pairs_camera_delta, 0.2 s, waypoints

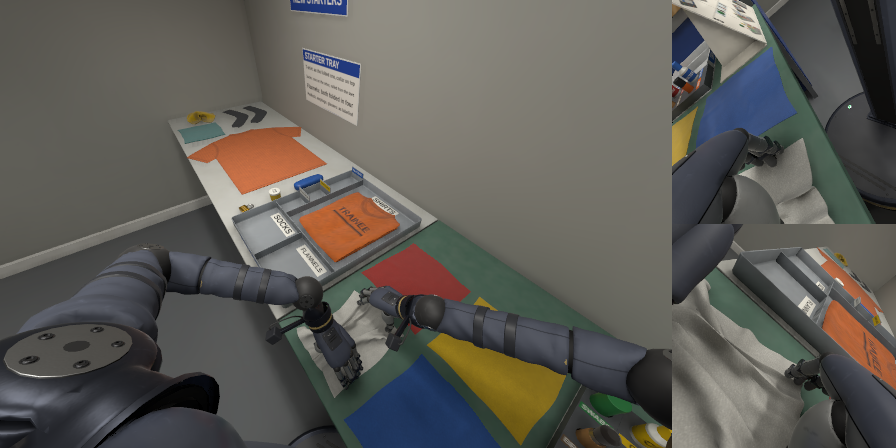R 114 266 699, -6 67 74, -67 -58 47, 92, tips 15 0 124, 21 106 124, 4 107 125, -12 107 122, -28 103 103. L -11 352 610, -3 70 72, -67 -55 51, 96, tips 15 12 123, 21 -105 124, 4 -97 126, -12 -107 122, -29 -104 102. Base. Head 24 44. Camera 695, 0 -72 -69

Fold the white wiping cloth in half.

R: position x=+8 y=+8 z=-2 rotation rx=+0.0 ry=-0.1 rz=+0.2 grip=+4 thumb thumb_x=+0 thumb_y=-7 thumb_z=-1 index index_x=+0 index_y=+0 index_z=+0 middle middle_x=+0 middle_y=+0 middle_z=+0 ring ring_x=+0 ring_y=+0 ring_z=+0 little little_x=+0 little_y=+1 little_z=-1 | L: position x=+5 y=+6 z=-3 rotation rx=+0.2 ry=-0.4 rz=+0.5 thumb thumb_x=+0 thumb_y=+0 thumb_z=+0 index index_x=+0 index_y=+0 index_z=+0 middle middle_x=-1 middle_y=-15 middle_z=-1 ring ring_x=+0 ring_y=+0 ring_z=-1 little little_x=+0 little_y=+0 little_z=+0 | base forward=+0 left=+0 turn_left=+0.0 | head pan=-0.1 tilt=+0.0
